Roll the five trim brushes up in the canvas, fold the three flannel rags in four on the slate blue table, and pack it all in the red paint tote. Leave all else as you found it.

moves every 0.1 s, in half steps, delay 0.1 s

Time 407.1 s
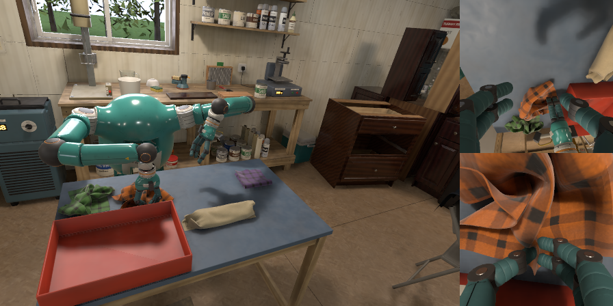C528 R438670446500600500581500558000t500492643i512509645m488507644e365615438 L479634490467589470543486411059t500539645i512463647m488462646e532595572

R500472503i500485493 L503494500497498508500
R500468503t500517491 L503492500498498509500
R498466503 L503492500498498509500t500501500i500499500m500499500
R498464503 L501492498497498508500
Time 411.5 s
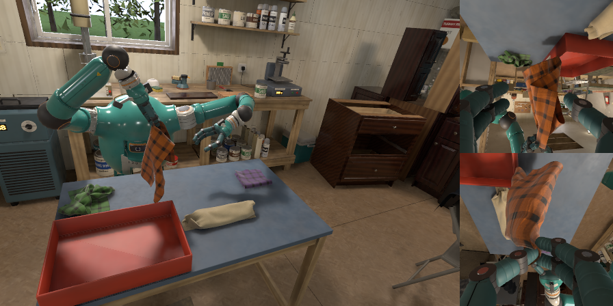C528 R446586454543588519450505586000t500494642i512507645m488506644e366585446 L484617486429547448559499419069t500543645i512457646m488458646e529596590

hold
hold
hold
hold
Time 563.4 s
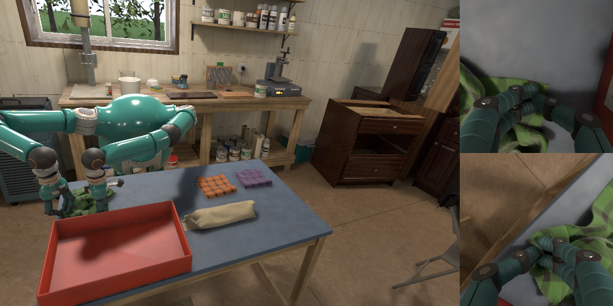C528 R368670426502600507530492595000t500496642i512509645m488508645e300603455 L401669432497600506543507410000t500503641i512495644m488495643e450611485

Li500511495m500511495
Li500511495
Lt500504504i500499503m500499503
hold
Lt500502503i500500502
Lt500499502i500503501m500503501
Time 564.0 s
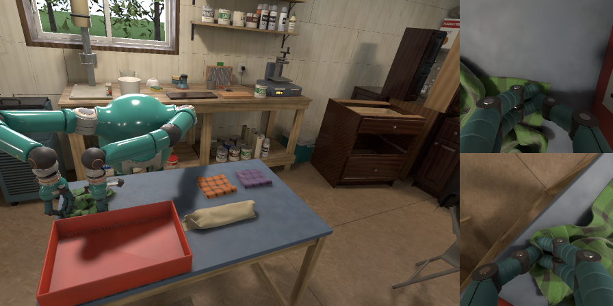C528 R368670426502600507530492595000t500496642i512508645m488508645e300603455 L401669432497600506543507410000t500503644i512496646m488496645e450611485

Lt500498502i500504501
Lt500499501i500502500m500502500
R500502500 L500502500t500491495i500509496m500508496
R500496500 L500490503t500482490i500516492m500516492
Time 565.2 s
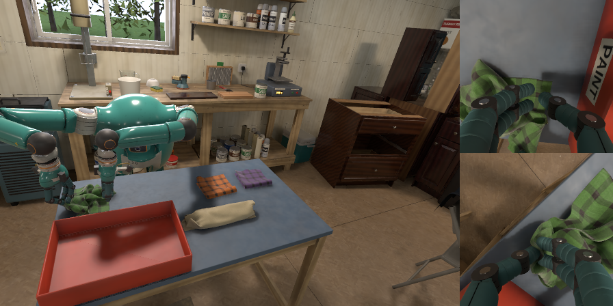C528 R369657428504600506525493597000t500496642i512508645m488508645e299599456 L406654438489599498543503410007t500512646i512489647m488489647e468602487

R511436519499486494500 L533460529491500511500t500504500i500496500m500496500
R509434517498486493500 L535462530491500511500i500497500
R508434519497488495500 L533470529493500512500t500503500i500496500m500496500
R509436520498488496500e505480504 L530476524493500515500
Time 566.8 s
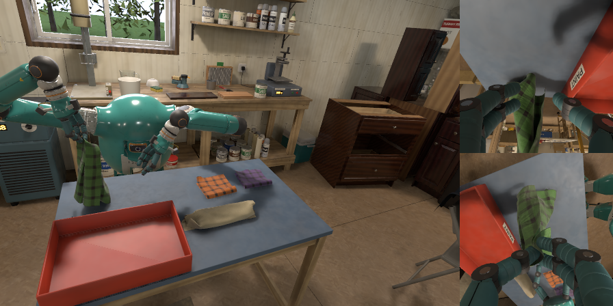C528 R385602444526596507484498599000t500496642i512508645m488508645e309586454 L433634461446580474543499410041t500530646i512472647m488472647e521606520

R533442516501486488500 L540484527492500519500t500504500i500495500m500495500
R533444516500488487500 L541484525491500518500
R532444518500488487500 L540484527492500517500t500504500i500496500m500496500
R530444516500488487500 L539484528494502518500i500497500m500497500
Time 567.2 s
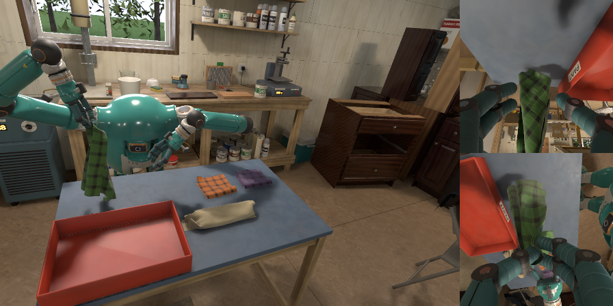C528 R394588448534593510473500596000t500496642i512508645m488508645e318580453 L442630467435569468544499410051t500534646i512467647m488467647e531610539

R530444516499486489500e534474499 L540484527492502519500t500504500i500496500m500496500
R533444516499486489500e534472502 L540484527491500518500
R535444517500488487500 L540484527492500517500t500504500i500496500m500496500
R532444518500488487500 L539486528494500518500
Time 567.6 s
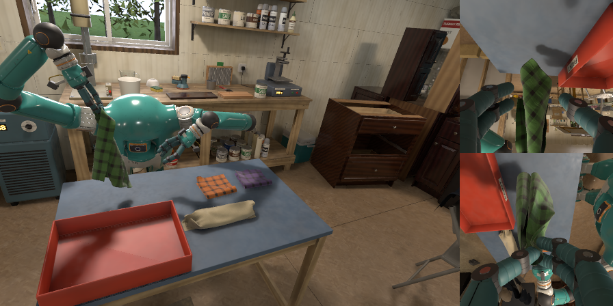C528 R400577451540591513465502593000t500496642i512508645m488508645e324576453 L449626473427559465543499410058t500538645i512463647m488463647e534611551

R527450514500488490500m500487494 L537486524492500517500t500503500i500497500m500496500
R521460512502492491500 L528490520494500513500
R514476508501494493500 L517494511497502508500i500498500
R506490502500498497500 Lt500501500
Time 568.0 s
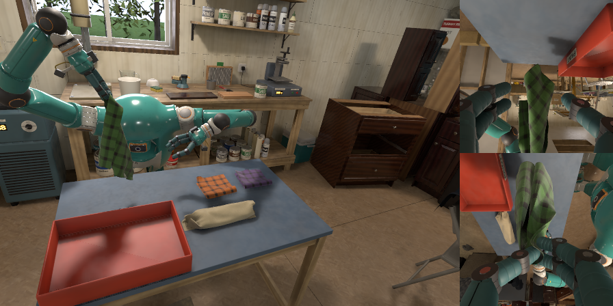C528 R406566455546587517457505590000t500496642i512508645m488508645e332572453 L457623478421548462543500410065t500541645i512460647m488459647e536610566

L500500500
hold
hold
hold
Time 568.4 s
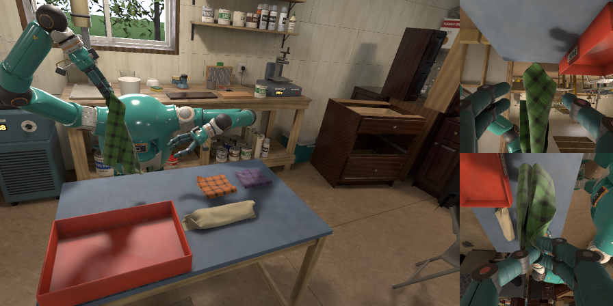C528 R407565455547587517457505590000t500496642i512508645m488508645e332571453 L457623478420547462543499410066t500542645i512459647m488459647e536610566

L500500500
hold
hold
hold
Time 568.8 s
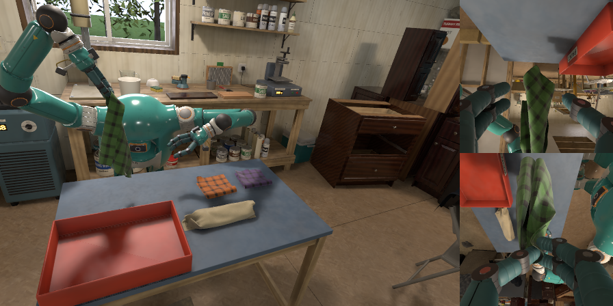C528 R407565455547587517457505590000t500496642i512508645m488508645e332571453 L457623478420547462543499410066t500542645i512459647m488459647e536610566

hold
hold
hold
hold
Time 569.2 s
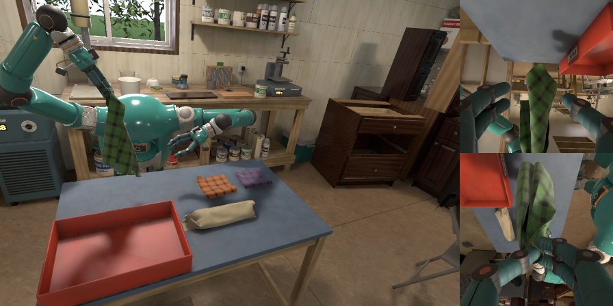C528 R407565455547587517457505590000t500496642i512508645m488508645e332571453 L457623478420547462543499410066t500542645i512459647m488459647e536610566

hold
hold
hold
hold
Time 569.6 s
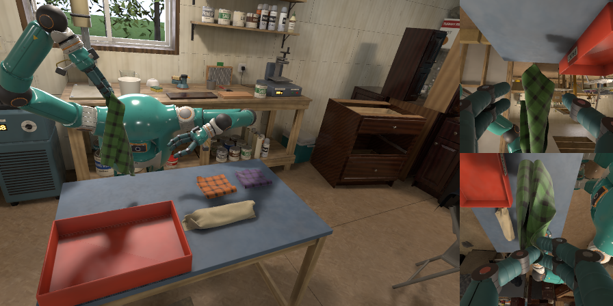C528 R407565455547587517457505590000t500496642i512508645m488508645e332571453 L457623478420547462543499410066t500542645i512459647m488459647e536610566

hold
hold
hold
hold
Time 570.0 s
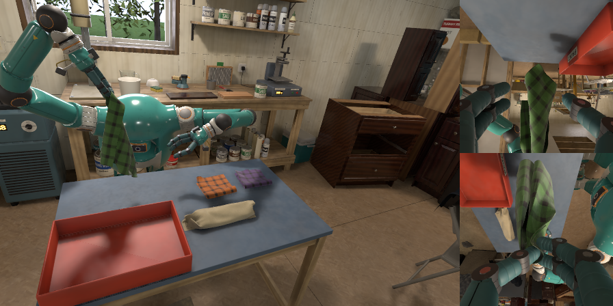C528 R407565455547587517457505590000t500496642i512508645m488508645e332571453 L457623478420547462543499410066t500542645i512459647m488459647e536610566

hold
hold
R500500500500504500500 L496496499500498503500t500499500i500501500m500501500
R503500500500508500500 L491494498499498504500i500501500
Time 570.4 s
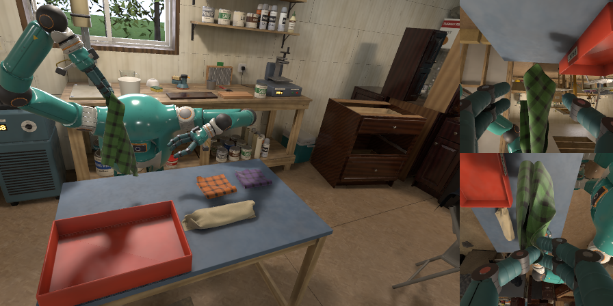C528 R407565455547587517457505590000t500496642i512508645m488508645e332571453 L457623478420547462543499410066t500542645i512459647m488459647e536610566

R506500499500512500500 L484490498497498508500t500495500i500504500m500504500
R506500499500516500500 L480488497495500509500t500497500i500503500m500503500
R506500499500518500500 L477486497495498509500t500495500i500504500m500504500
R507500501500520500500e491492508 L477486497495498509500t500488498i500509499m500509499e500498497
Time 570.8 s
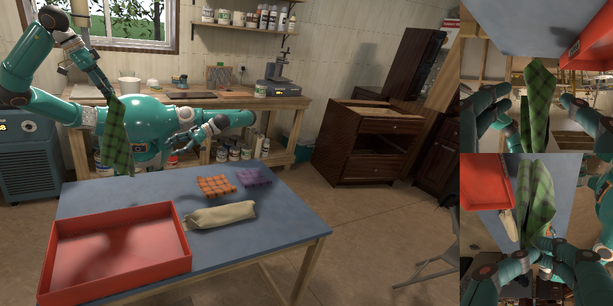C528 R408565455548587513466505594000t500496642i512508645m488508645e331571454 L453621478418542460544500410060t500538646i512462647m488462647e536611565

R507500501500520500500 L477486497495498509500t500497500i500502500m500502500
R506500499498518499500 L478488498495498509500t500492499i500507499m500507499
R507500498500518500500 L478486495495498509500t500503501i500499501m500500501
R508500499500518500500 L478486495494498511500t500501500i500500501
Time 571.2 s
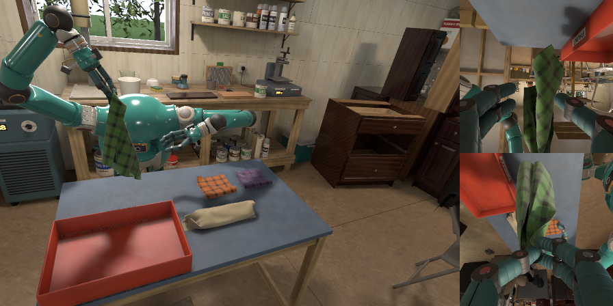C528 R409565455550587505480506598000t500496642i512508645m488508645e330569455 L448618477416535457545500411045t500530645i512468646m488468646e536612564

R508500499500518500500 L477486497494500511500i500499500m500499500
R507500501500518500500 L477486497495498509500t500499500i500501500m500501500
R507500501500520500500 L478486495495498509500t500495499i500504499m500504499
R506500499500520500500 L477488497495498509500t500498500i500503500m500503500
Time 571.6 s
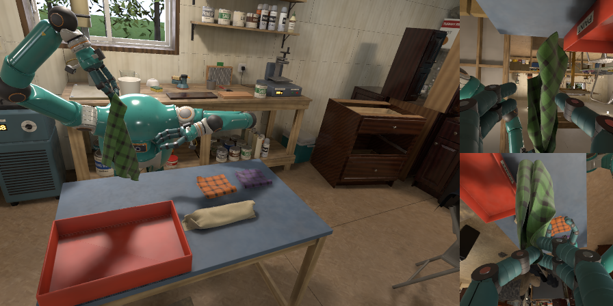C528 R411565454550587499494505600000t500496642i512508645m488508645e330568456 L443614476415527455546500411047t500532645i512468647m488468647e536613561

R507500501500518500500 L477488497495498509500t500496499i500504499m500504499
R507498501498518499500 L478488495495498509500t500491498i500508498m500508498
R506498499498514499500e498490509 L482490496497500508500t500499500i500502500m500502500
R504500498500510500500 L488492499496500505500t500494499i500505499m500505499
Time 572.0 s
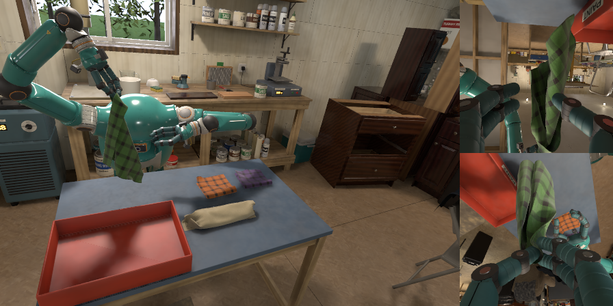C528 R412565454550587492506506600000t500496642i512508645m488508645e331567457 L439612475414521454547500412037t500527644i512473646m488473646e536614559

L493496499t500505502i500498501m500498501
Li500498501m500498501
Li500497501
hold
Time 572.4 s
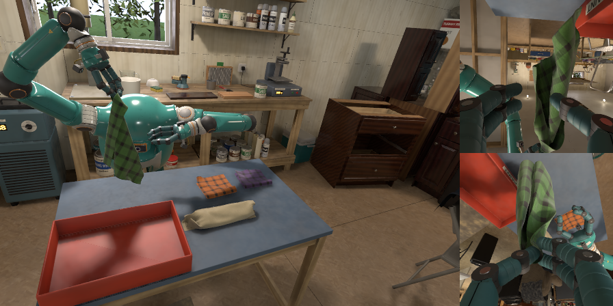C528 R413565454549587490511505599000t500496642i512508645m488508645e331566458 L437611475413518453547499412038t500528645i512473646m488473646e536615557

hold
hold
hold
hold
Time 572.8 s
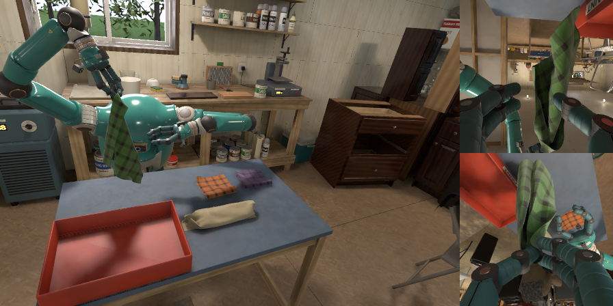C528 R413565454549587490510506599000t500496642i512508645m488508645e331566458 L437611475413518453547499412040t500529646i512472646m488473646e536615557

hold
hold
hold
hold
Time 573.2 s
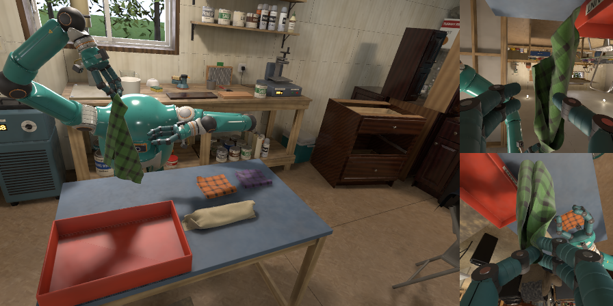C528 R413565454549587490510506599000t500496642i512508645m488508645e331566457 L437611475413518453547499412040t500529646i512472646m488473646e536615557

hold
hold
hold
hold
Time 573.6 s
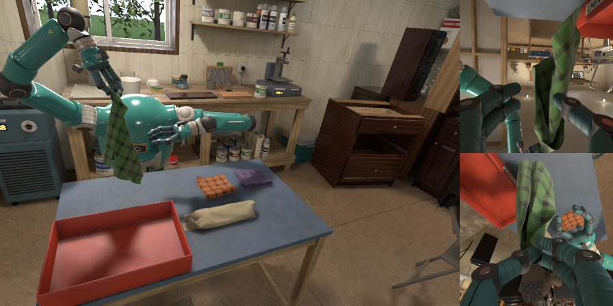C528 R413565454549587490510506599000t500496642i512508645m488508645e331566457 L437611475413518453547499412040t500529646i512472646m488473646e536615557

hold
hold
Lt500499500
L491500498
L481502495
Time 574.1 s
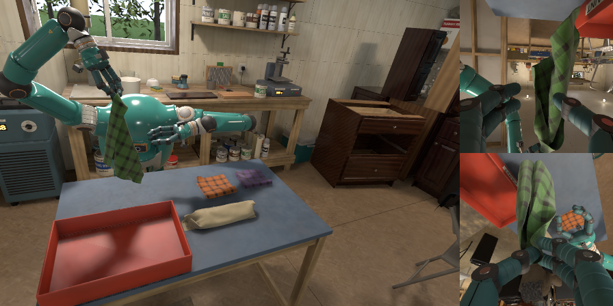C528 R413565454549587490510506599000t500496642i512508645m488508645e331566457 L437611475414518453548499412039t500529646i512472646m488473646e536615557

L469504494t500496499i500503500m500503500
L462504493t500497500
L458506492t500495499i500503499m500503499
L457506489t500488497i500509498m500509498
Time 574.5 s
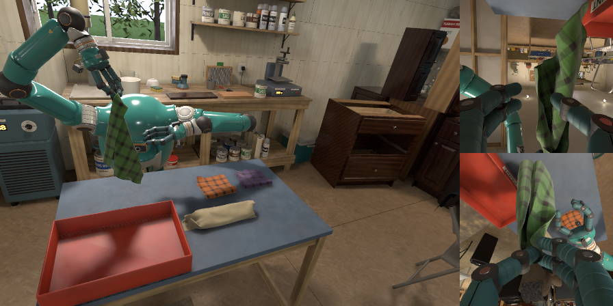C528 R413565454549587490510506599000t500496642i512508645m488508645e331566457 L430612473413518453547499412034t500526645i512475646m488475646e534612550

L460506486t500498500i500502500m500502500
L461506485t500504501i500499501m500499501
L461508482
L462508480
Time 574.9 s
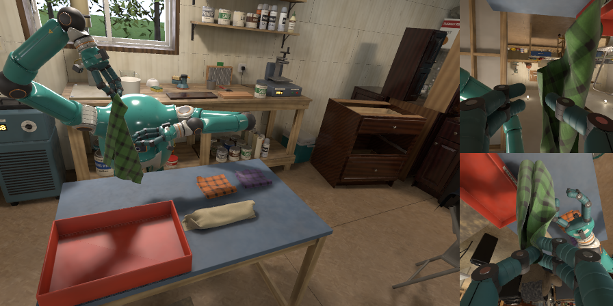C528 R413565454549587490510506599000t500496642i512508645m488508645e331566457 L422613470413518453547499412029t500523645i512477646m488478646e531606541

L465508477
L467508477m500499500
L472506480
L480504487
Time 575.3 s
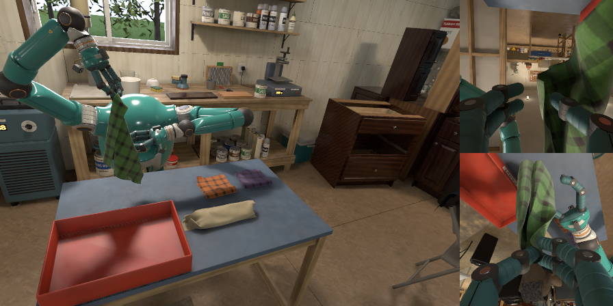C528 R413565454549587490510506599000t500496642i512508645m488508645e331566458 L415614466413517453548499412032t500525645i512476646m488476647e527599534

L492502494
hold
hold
L500500500
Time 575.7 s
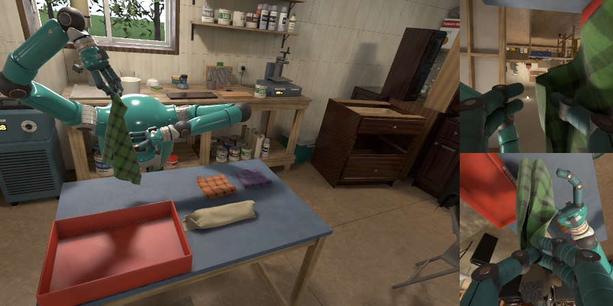C528 R413565454549587490510506599000t500496642i512508645m488508645e331566458 L413615464413517453548500412032t500525645i512476646m488476647e524593532

hold
hold
hold
hold
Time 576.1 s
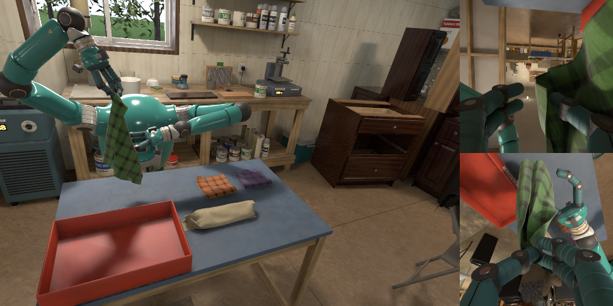C528 R413565454549587490510506599000t500496642i512508645m488508645e331566457 L413615464414517453548500412032t500525645i512476646m488476647e524593532

hold
hold
hold
hold
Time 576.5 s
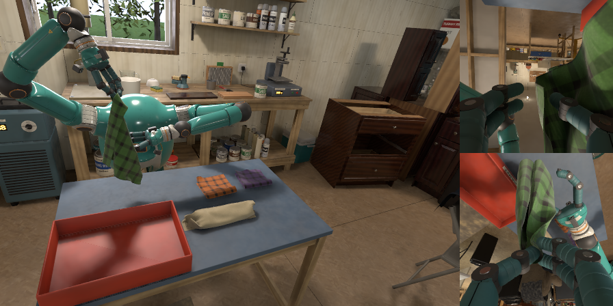C528 R413565454549587490510506599000t500496642i512508645m488508645e331566457 L413615464414517453548500412032t500525645i512476646m488476647e524593532

hold
Lt500499500i500501500m500502500
Lt500497499i500502499m500503499
L501500498t500499500i500501500m500501500
Lt500496499i500503499m500503499
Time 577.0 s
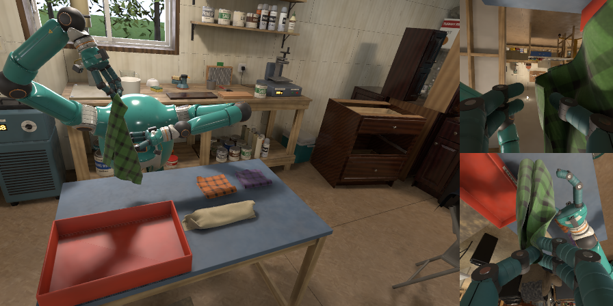C528 R413565454549587490510506599000t500496642i512508645m488508645e331566457 L413615464414517453548500412030t500524645i512477646m488477646e524593532

Lt500488497i500509498m500509498
Lt500500501i500500501m500500501
Lt500495499i500504499m500505499
Lt500503502i500498501m500498501
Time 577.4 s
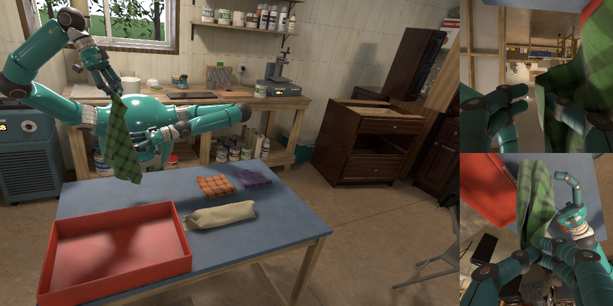C528 R413565454549587490510506599000t500496642i512508645m488508645e331566457 L413615464414517453548500412018t500517644i512482645m488482645e524593532

Lt500496499i500503499m500503499
L501500498t500500501i500502501m500501501
Lt500495498i500504499m500504499
Lt500502501i500498501m500499501
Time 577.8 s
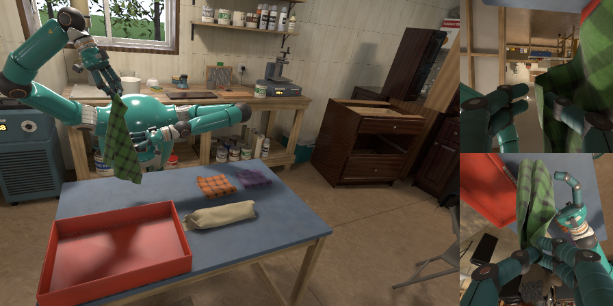C528 R413565454549587490510506599000t500496642i512508645m488508645e331566457 L413615463414517453548500412017t500517645i512483646m488483646e525594532

Lt500498500i500501500m500502500
Lt500503502i500498501m500499501
L501500498t500499500i500501500m500501500
Lt500490496i500508497m500508497
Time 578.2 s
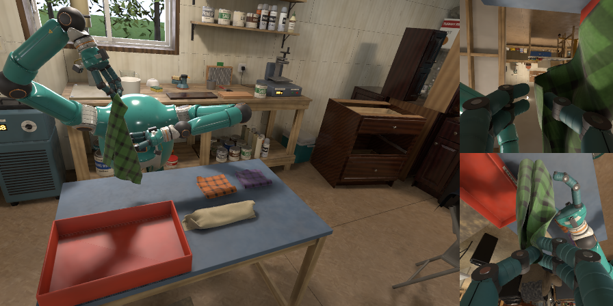C528 R413565454549587490510506599000t500496642i512508645m488508645e331566458 L413615463414517453548500412016t500517645i512483646m488484646e525594532

Lt500498500i500503500m500502500
Lt500494498i500504499m500504499
Lt500504502i500497502m500497502
Lt500502501i500499501m500499501
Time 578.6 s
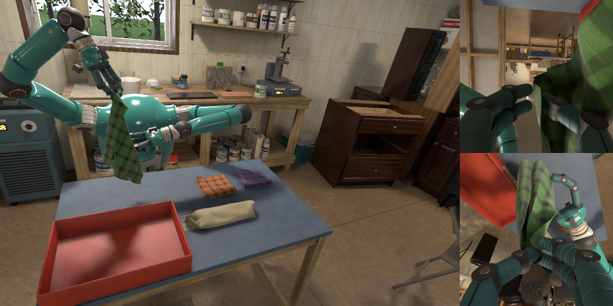C528 R413565454549587490510506599000t500496642i512508645m488508645e331566458 L413615463414517453548499412006t500511643i512488645m488488645e525595531

Lt500495499i500504499m500505499
Lt500499501i500502500m500502500
Lt500494498i500505498m500505498
Lt500503501i500498501m500498501
Lt500498500i500501500m500501500
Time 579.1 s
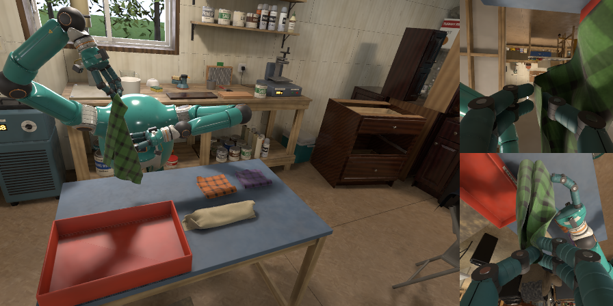C528 R413565454549587490510506599000t500496642i512508645m488508645e331566458 L413615463414517453548500412003t500510644i512489645m488490645e525595531

Lt500492497i500505498m500506498
Lt500483492i500513495m500513495
Lt500482490i500515494m500515493
Lm500514494
